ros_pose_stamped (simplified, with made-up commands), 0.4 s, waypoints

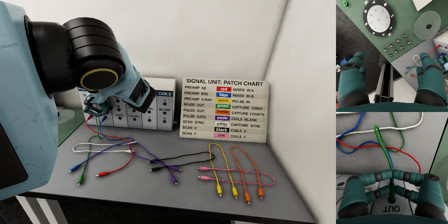R 526 -272 94, 0 0 -100, 56 83 0, 0, tips 19 -5 107, 19 6 107, -19 11 107, -19 -11 107. L 547 107 361, 0 0 -100, 29 -96 0, 112, tips 19 66 131, 19 -66 131, -19 -66 131, -19 66 131. Base. Camera -256 -198 520, 76 -44 -48, -49 -87 3
right_pose: {position: {x: 0.5258, y: -0.2723, z: 0.0941}, orientation: {x: 0.293, y: 0.956, z: 0.000, w: 0.001}}
right_gripper: {position: 0.0000}
right_thumb: {thumb_x: 0.0186, thumb_y: -0.0049, thumb_z: 0.1069}
right_index: {index_x: 0.0186, index_y: 0.0056, index_z: 0.1067}
right_middle: {middle_x: -0.0186, middle_y: 0.0110, middle_z: 0.1069}
right_ring: {ring_x: -0.0186, ring_y: -0.0109, ring_z: 0.1068}
left_pose: {position: {x: 0.5472, y: 0.1066, z: 0.3613}, orientation: {x: 0.989, y: 0.148, z: -0.002, w: 0.000}}
left_gripper: {position: 0.1117}
left_thumb: {thumb_x: 0.0186, thumb_y: 0.0661, thumb_z: 0.1310}
left_index: {index_x: 0.0186, index_y: -0.0661, index_z: 0.1310}
left_middle: {middle_x: -0.0186, middle_y: -0.0661, middle_z: 0.1310}
left_ring: {ring_x: -0.0186, ring_y: 0.0661, ring_z: 0.1310}
base: {forward: 0.0000, left: 0.0000, turn_left: 0.000}

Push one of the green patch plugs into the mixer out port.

right_pose: {position: {x: 0.5277, y: -0.2733, z: 0.0943}, orientation: {x: 0.293, y: 0.956, z: 0.002, w: -0.005}}
right_thumb: {thumb_x: 0.0186, thumb_y: 0.0040, thumb_z: 0.0996}
right_index: {index_x: 0.0186, index_y: -0.0068, index_z: 0.0952}
right_middle: {middle_x: -0.0186, middle_y: -0.0039, middle_z: 0.0951}
right_ring: {ring_x: -0.0186, ring_y: 0.0040, ring_z: 0.0951}
left_pose: {position: {x: 0.5471, y: 0.1073, z: 0.3613}, orientation: {x: 0.989, y: 0.147, z: -0.002, w: 0.000}}
base: {forward: 0.0000, left: 0.0001, turn_left: 0.000}
